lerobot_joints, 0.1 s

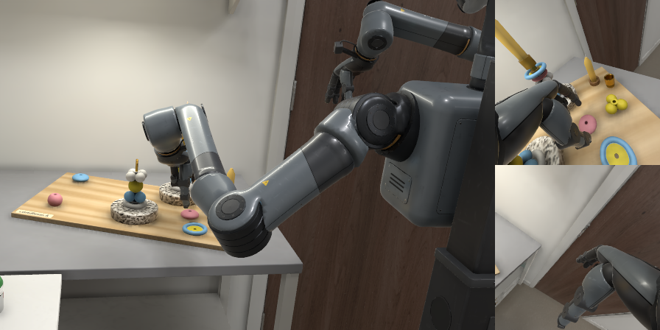R joints 101 38 -65 96 -110 93 -103, 498 86 1091, 0 0 -100, 100 0 0, 96, tips 17 -13 122, 29 106 123, 6 107 125, -18 107 121. L joints -22 49 32 116 80 -80 -17, 400 474 866, -9 -18 -98, -95 32 3, 36, tips 17 -10 123, 27 -82 125, 6 -44 75, -13 -41 66. Torso joints 606. Base. Camera -884 686 1382, 92 -25 -31, -22 -97 11
{"right_j1.pos": 100.5, "right_j2.pos": 37.9, "right_j3.pos": -65.4, "right_j4.pos": 95.7, "right_j5.pos": -109.7, "right_j6.pos": 92.6, "right_j7.pos": -102.6, "right_grip.pos": 100, "right_thumb_x.pos": 16.8, "right_thumb_y.pos": -12.7, "right_thumb_z.pos": 121.9, "right_index_x.pos": 29.1, "right_index_y.pos": 106.0, "right_index_z.pos": 123.5, "right_middle_x.pos": 5.6, "right_middle_y.pos": 107.0, "right_middle_z.pos": 124.6, "right_ring_x.pos": -18.0, "right_ring_y.pos": 106.8, "right_ring_z.pos": 121.1, "left_j1.pos": -22.0, "left_j2.pos": 49.2, "left_j3.pos": 31.8, "left_j4.pos": 116.1, "left_j5.pos": 80.3, "left_j6.pos": -79.7, "left_j7.pos": -17.0, "left_grip.pos": 37, "left_thumb_x.pos": 17.1, "left_thumb_y.pos": -10.2, "left_thumb_z.pos": 123.2, "left_index_x.pos": 26.7, "left_index_y.pos": -81.6, "left_index_z.pos": 125.2, "left_middle_x.pos": 5.6, "left_middle_y.pos": -43.7, "left_middle_z.pos": 75.0, "left_ring_x.pos": -13.1, "left_ring_y.pos": -40.6, "left_ring_z.pos": 66.2, "t1.pos": 606.2, "forward.pos": 0.0, "left.pos": 0.0, "turn_left.pos": 0.0}

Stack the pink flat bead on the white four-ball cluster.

{"right_j1.pos": 100.5, "right_j2.pos": 37.9, "right_j3.pos": -65.4, "right_j4.pos": 95.8, "right_j5.pos": -109.7, "right_j6.pos": 92.6, "right_j7.pos": -102.6, "right_grip.pos": 100, "right_thumb_x.pos": 16.8, "right_thumb_y.pos": -12.7, "right_thumb_z.pos": 121.9, "right_index_x.pos": 29.1, "right_index_y.pos": 105.9, "right_index_z.pos": 123.5, "right_middle_x.pos": 5.6, "right_middle_y.pos": 107.0, "right_middle_z.pos": 124.6, "right_ring_x.pos": -18.0, "right_ring_y.pos": 106.8, "right_ring_z.pos": 121.1, "left_j1.pos": -22.1, "left_j2.pos": 48.6, "left_j3.pos": 30.8, "left_j4.pos": 115.6, "left_j5.pos": 79.5, "left_j6.pos": -78.8, "left_j7.pos": -17.7, "left_grip.pos": 37, "left_thumb_x.pos": 17.2, "left_thumb_y.pos": -10.3, "left_thumb_z.pos": 123.2, "left_index_x.pos": 26.9, "left_index_y.pos": -81.8, "left_index_z.pos": 125.2, "left_middle_x.pos": 5.6, "left_middle_y.pos": -43.7, "left_middle_z.pos": 75.1, "left_ring_x.pos": -13.2, "left_ring_y.pos": -40.8, "left_ring_z.pos": 66.6, "t1.pos": 606.2, "forward.pos": -0.1, "left.pos": 0.0, "turn_left.pos": 0.0}
